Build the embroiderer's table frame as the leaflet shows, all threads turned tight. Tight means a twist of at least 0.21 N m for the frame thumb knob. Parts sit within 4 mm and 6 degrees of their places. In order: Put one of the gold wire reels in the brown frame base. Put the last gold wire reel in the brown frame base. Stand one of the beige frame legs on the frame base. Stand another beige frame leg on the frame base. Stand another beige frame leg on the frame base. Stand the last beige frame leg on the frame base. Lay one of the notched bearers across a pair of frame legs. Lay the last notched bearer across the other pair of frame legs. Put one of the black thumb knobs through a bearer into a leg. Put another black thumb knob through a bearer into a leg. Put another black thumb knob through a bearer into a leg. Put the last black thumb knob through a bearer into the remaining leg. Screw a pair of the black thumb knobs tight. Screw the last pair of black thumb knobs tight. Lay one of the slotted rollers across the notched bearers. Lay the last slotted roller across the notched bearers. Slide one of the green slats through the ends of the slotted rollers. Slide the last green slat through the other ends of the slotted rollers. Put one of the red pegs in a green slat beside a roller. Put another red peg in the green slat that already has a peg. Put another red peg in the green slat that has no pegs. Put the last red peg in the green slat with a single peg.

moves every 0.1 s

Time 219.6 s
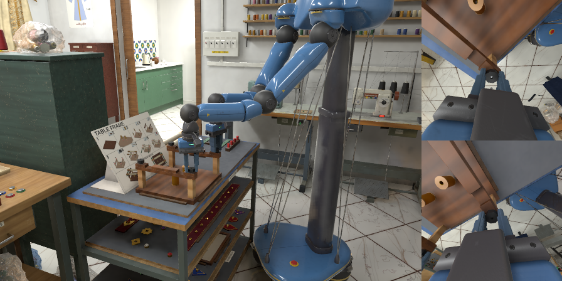C517 R500627609500600501577499563028e556569666 L475627550501600500599499515028e549563578

R499501499499552501500
R499501499499549501500 L499501500500502501500
R499501500499531501500
hold
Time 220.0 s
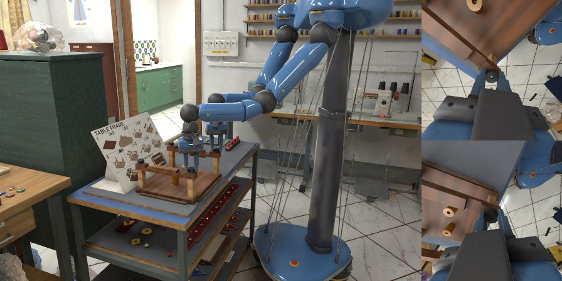C517 R500627609500600500599500513028e556570666 L475627550501600500599499514028e549563578

hold
hold
R499501499500502500510 L499501500500501501510
hold
hold
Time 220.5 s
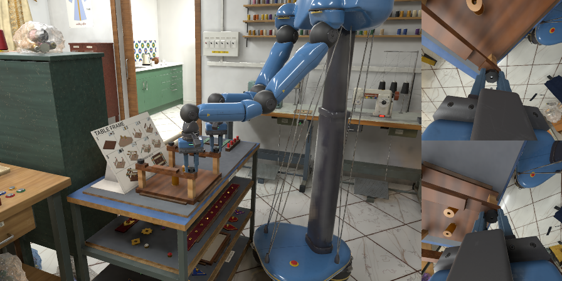C517 R500627609501600500599499512028e556569666 L475627550501600500599499514028e549563578

hold
hold
hold
R501494501 L501494500
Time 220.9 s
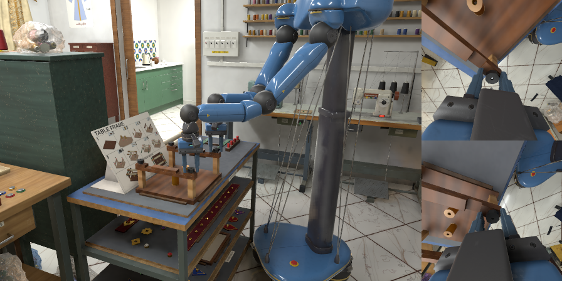C517 R500627609500600500599499511038e556569666 L475627550500600500599500513038e549563578

R501485501 L501484500
R498479506499496501500 L503476501500499500500
R493478515499490501500 L506473502500498500500
R488481527498482502500 L512478505500495500500
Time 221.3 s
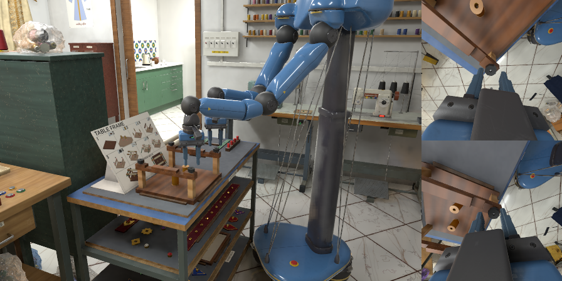C517 R499620611499600499599501516038e556571668 L476620550500600500599500514038e551565578

R483484538497474503500 L520488509500492500500
R479487546497469503500 L529500514500489500500
R477489550498467504500 L537512517501485500500
R477490551498467505500 L545524519501482499500
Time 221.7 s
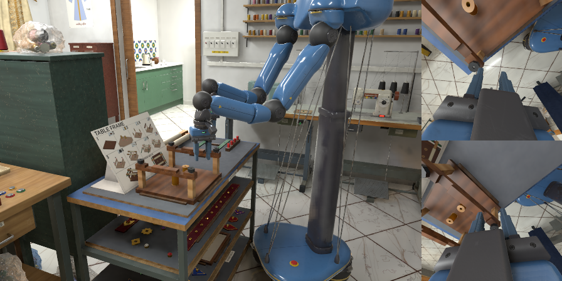C517 R490613632496600493580508559038e556575679 L488617556499600500595501532038e562575583

R477491551498467505500 L551533521500480499500
R476491551499467506500 L552538523500479500500
R476492552499467507500 L552540523500479500500
R478493549500469506500 L551541522500480499500
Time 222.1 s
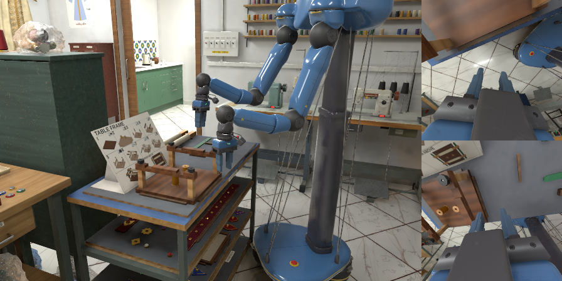C517 R479609655492599487541516590038e554578690 L511634565499600500580501560038e586586592

R480494544500474505500 L550542522501480499500
R483495535500482504500 L550543521501480500500
R489497524500491503500 L550544521500480500500
R494498513500496502500 L550544521500480500500
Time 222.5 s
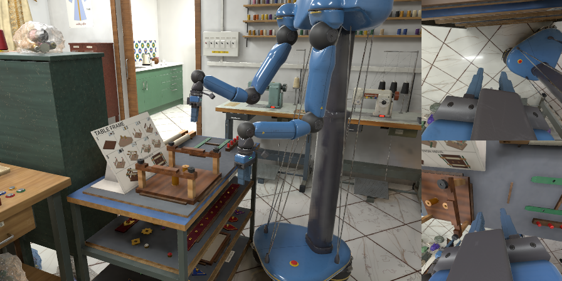C517 R472607671490598483513518598038e551577697 L533653575500600500558500582038e609590600

R498499505 L549544521500480500500
R500499500501500500500 L549544521500480500500
L549545521500481500500
R500500500 L548545521500481500500
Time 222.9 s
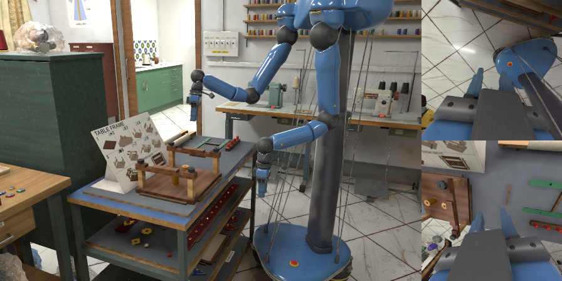C517 R471607672489598484511517598038e550577697 L555673585500600500530500595038e628588606

L547545521500481500500
L546544520501481500500
L544543519501482500500
L537539516500485500500
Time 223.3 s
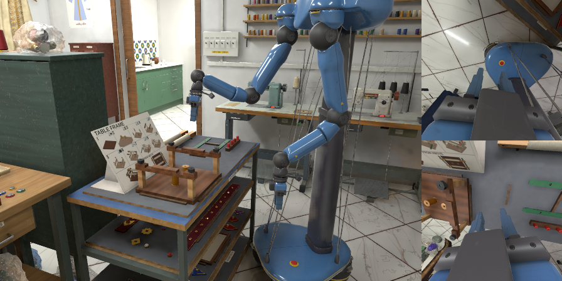C517 R471607672489598484512517598038e550577697 L576693594500600500502500600038e638585606

L529533512500488500500
L520525509500492500500
L511518506500495500500
L505511503
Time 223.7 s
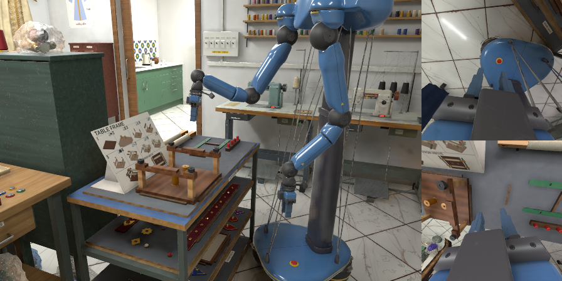C517 R471607672489598484512517598038e550577697 L586705598500600500488500599038e637586603

hold
hold
hold
hold
R500501500 L500501500
